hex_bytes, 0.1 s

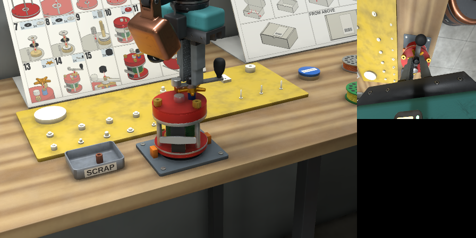R 10 371 890, 0 100 0, 71 0 -70, 17. Base. Camera 515, -1 45 89, 100 3 0

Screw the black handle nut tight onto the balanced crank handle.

8008008007FE804A9FE35800800800
